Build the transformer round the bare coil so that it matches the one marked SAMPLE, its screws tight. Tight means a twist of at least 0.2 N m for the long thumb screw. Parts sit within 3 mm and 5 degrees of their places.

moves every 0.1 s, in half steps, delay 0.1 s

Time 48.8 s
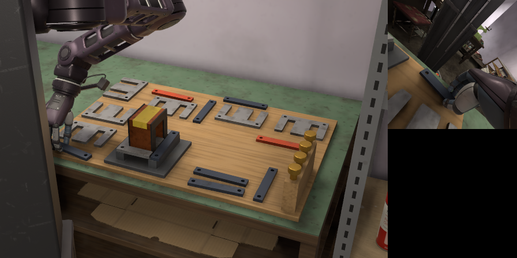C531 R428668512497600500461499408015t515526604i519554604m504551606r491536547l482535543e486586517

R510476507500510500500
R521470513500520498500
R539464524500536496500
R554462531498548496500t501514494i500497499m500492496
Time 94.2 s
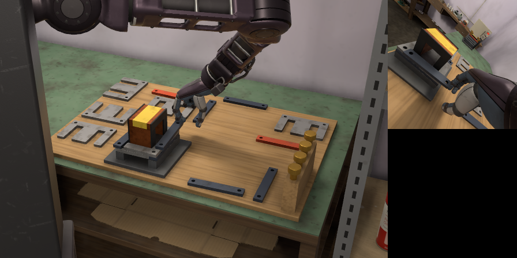C531 R501659524500600501407500538028t512519605i520559605m506560606r492534556l482532550e532570469

R491498481
hold
hold
R502496506
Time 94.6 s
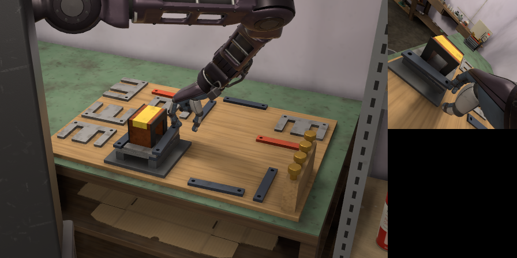C531 R500659520500600500407500538028t512519605i520560605m506560606r492534556l482532550e533568468

R505490516
R507476524
R505460524
R503464516
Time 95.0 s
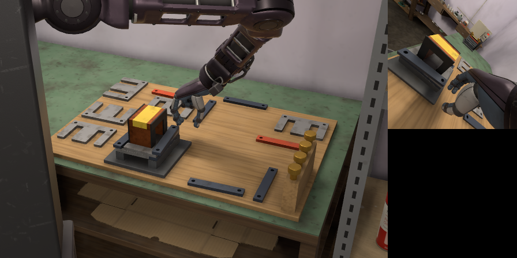C531 R501655524500600500407500538028t512519605i520560605m506560606r492534556l482532550e533567469

hold
hold
hold
hold
hold
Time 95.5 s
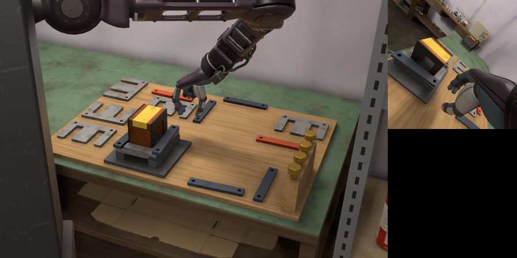C531 R502652525500600500407500538028t512519605i520560605m506560606r492534556l482532550e533566469

hold
R493502516t500492500i500508500m500508500
R486506533t500491500i500509500m500509500
R479512557
R471516580500498498500e472588538
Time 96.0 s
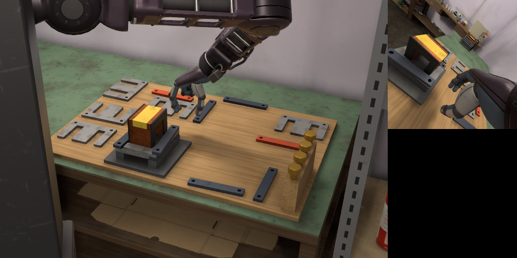C531 R500653530500600500407500538042t512512605i520567605m506567606r492534556l482532550e532570470

R464520604
R459522618500498500500
R462522610500498500500
R467518592502498498500
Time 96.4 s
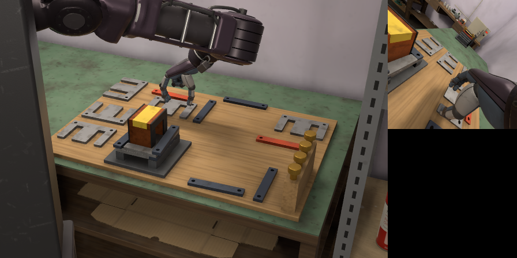C531 R492658555499600499407500536046t512510605i520568605m506569606r492534556l482532550e518594487

R474512567502498498500
R484508541
R493504518
R498500504
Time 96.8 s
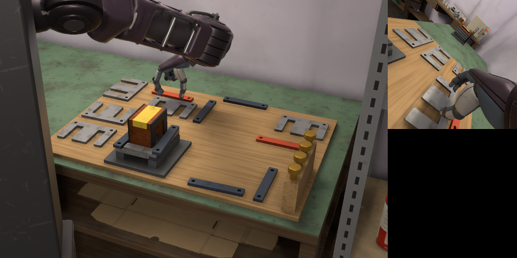C531 R488660565500600500406500535046t512510605i520568605m506569606r492534556l482532550e508597497

R498498500
hold
hold
hold
